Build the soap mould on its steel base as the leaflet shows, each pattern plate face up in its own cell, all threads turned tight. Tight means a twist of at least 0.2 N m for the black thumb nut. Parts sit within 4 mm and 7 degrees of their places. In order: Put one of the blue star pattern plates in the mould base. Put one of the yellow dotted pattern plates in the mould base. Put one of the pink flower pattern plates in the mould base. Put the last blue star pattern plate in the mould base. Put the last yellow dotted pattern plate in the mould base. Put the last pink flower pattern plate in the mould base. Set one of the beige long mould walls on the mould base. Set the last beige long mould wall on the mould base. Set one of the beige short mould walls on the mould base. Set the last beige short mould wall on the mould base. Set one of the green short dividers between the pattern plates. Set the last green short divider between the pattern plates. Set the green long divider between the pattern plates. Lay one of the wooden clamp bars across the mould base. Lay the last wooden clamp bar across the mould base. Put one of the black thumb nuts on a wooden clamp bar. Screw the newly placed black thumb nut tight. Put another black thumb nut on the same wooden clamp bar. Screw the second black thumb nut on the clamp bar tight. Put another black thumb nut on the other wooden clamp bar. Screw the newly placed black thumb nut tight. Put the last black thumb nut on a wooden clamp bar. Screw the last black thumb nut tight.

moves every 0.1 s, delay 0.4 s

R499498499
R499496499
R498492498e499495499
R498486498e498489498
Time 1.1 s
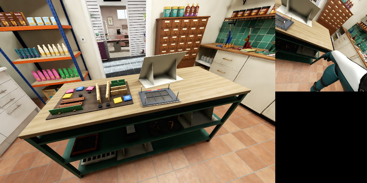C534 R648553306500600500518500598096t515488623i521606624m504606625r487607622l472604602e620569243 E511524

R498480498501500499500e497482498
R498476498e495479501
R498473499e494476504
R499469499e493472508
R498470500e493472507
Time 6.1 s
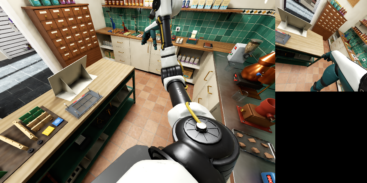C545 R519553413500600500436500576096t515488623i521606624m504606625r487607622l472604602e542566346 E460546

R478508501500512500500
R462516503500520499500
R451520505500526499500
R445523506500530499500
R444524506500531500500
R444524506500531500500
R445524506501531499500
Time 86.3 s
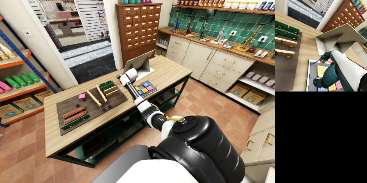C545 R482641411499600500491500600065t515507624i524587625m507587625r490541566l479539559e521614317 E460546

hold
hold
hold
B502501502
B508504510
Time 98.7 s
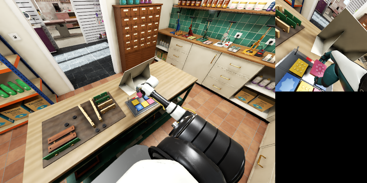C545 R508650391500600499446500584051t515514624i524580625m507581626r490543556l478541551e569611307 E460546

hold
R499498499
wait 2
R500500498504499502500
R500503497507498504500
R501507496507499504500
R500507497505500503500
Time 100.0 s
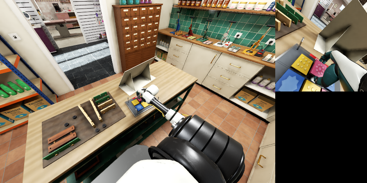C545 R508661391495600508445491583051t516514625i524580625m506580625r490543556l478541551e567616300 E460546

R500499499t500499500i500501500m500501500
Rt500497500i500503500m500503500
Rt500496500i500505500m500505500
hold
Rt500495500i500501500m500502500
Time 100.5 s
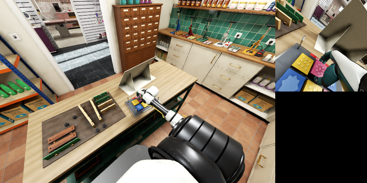C545 R508662391494599509445489583052t516514625i523581625m506580625r490543556l478541551e567617299 E460546

Rt500495500
R499499499499500499500t500494500
R499497500495500497500t500493500
R498496501491500494500
R497494502487500492500t500492500
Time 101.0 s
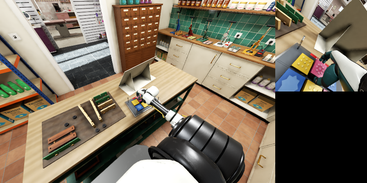C545 R508662391494599509445489583058t516513625i524585625m506586626r490543556l478541551e567617299 E460546

R496494502487500492500t500495500r500499501l500499501
R498494500490500493500t500497499
R501496497494500496500t500502500r500500503l500500502
R503498494t499503500r500499504l501499503
R504498493t499503500r500499503
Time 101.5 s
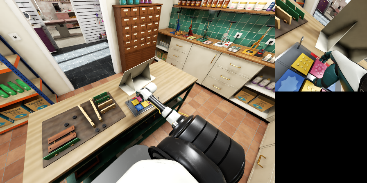C545 R508661391502600496445505583064t516506625i524585625m506586626r490543556l478541551e562617304 E460546

R504498492l500500502
R503498493r500500502l500500502
R502499495l501499502
Rr500500502l501499502
Rr500500502l500500502
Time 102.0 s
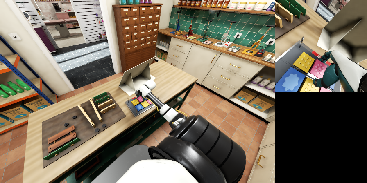C545 R509661389507599488445514583062t515508624i524585625m506586626r490541560l478540554e559617307 E460546

Rr500500502
Rl500500501
R499498499
hold
R499492500
R498481501
R498466501
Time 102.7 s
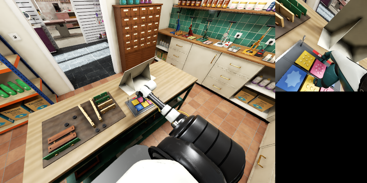C545 R510661388507599488445514583062t515508624i524585625m506586626r490541564l478539558e561616306 E460546

R497453500500499500500r500499501l501500501
R497456499
R498473499r500500502
Rl500500501
hold
hold
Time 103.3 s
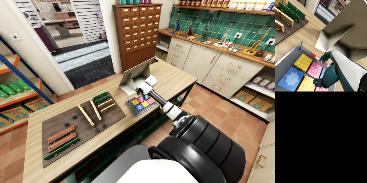C545 R509650389507599489445513582062t515508624i524585625m506586626r490541564l479539558e564612309 E460546

R477494491501489500500t500512500i500488500m500488500
R454490483502477501500
R437490478502470502500t500511500i500488500m500488500
R436495477502469502500t500508500
R435498476502468502500t500502500i500495500m500495500
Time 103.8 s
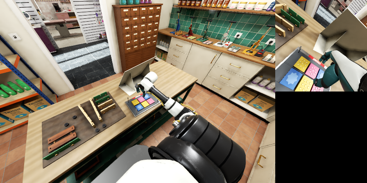C545 R509644388507599488444514582061t515509624i524585626m506585626r490540566l479539560e566610312 E460546

R436499477501468502500t500503500
R436498477501469502500m500498499
R437498477501469503500t500507499i500496499m500496499r500500498l500500499
R437498476501468503500t500502500i500500499m500499500r500499500l501500500
R436498476500468503500i500501500l501500500
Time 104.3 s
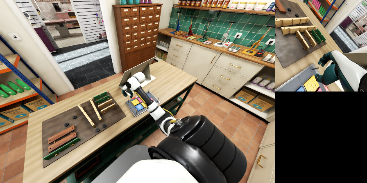C545 R479641378508600496411509544032t515523624i524569626m506570626r490540566l479539560e541620310 E460546

R437498477500469503500m500502500r500500501l500500501
R437498477500469503500t500499500m500501500
R438498477500469503500
R440499478499470503500
R449508481499474503500
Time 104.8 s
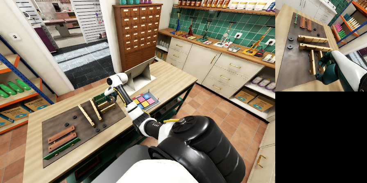C545 R448641367505600500400505492027t515526624i524568625m506568625r490540566l479539560e509617308 E460546

R462519485500481502500
R480525491500490501500
R494522496500496501500
R501513499
hold
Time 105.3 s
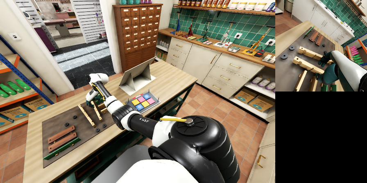C545 R420644358501600500416501445028t515525624i524568625m506569625r490540566l479539560e485601310 E460546

hold
hold
hold
hold
hold
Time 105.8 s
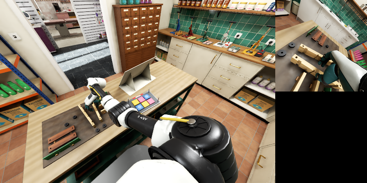C545 R416652356500600500420500440028t515525624i524568625m506569625r490540566l479539560e481596311 E460546

R500498498
hold
hold
R502507498
R503516499
R503520499
R501515500
R500508499501500500500
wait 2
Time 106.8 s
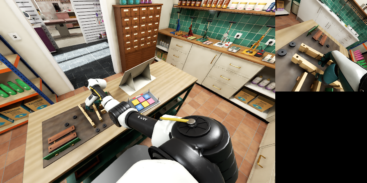C545 R417655356500600500420500440028t515525624i524568625m506569625r490540566l479539560e481596311 E460546

R501498498t500506500i500494500m500494500
Rt500512500i500488500m500488500
Rt500503500i500499500m500499500l500500499
Rt501510497i499495498m500496498r500500498l500500498
Rt502517494i498493497m499493496r500500497l501500497
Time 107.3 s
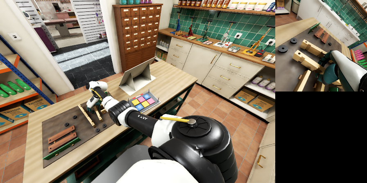C545 R417659356500600500420500440028t515525624i524568625m506568625r490540566l479539560e481595312 E460546

Rt502522492i498488497m499489496r500500497
Ri499489497r500500497l501501497
Rm500490496r500500497
Rr500500497l500500498
Rr500500497l500500498
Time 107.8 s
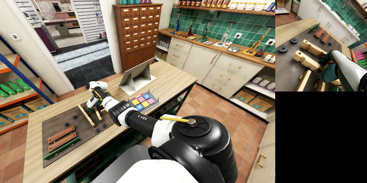C545 R417660356500600500420500440012t515535623i523561625m506562625r490540565l479539558e481596312 E460546

Rl500500498
Rr500501497l500501498
hold
hold
R500488498r499501499l500501498
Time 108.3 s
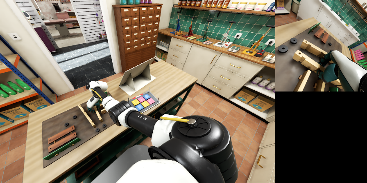C545 R417659356500600500420500440011t515535624i524561625m506561625r491540560l479540554e481596312 E460546

R500476498
R499460499
R502451499500501500500i498490496r500501499
R512449504500507500500
R527457510500515499500
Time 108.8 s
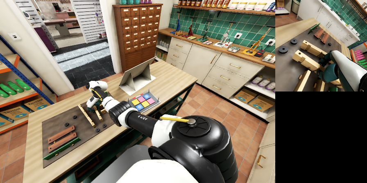C545 R417657356500600500420500440011t515535624i524560625m506561625r490541557l478541552e482596311 E460546

R545475518500525499500
R557489524500532500500
R564498527499535500500
R564498527500536500500
R564499527500536500500
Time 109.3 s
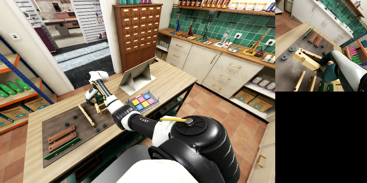C545 R424636359500600501412501452011t515535624i524560625m506561625r490542556l478542551e485601310 E460546

R563499526500536500500
R564498527500536500500
R564498527500536500500
R564498527500536500500
R563498527500535500500
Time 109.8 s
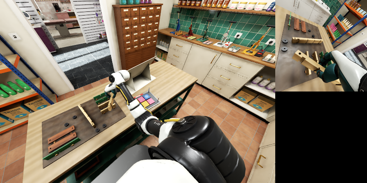C545 R454635373500600500400500510011t515535624i524560625m506561625r490542556l478542551e512617310 E460546

R558498524500533499500
R551498521500529499500
R538498516501522500500
R526497511501515500500
R513498505500508499500
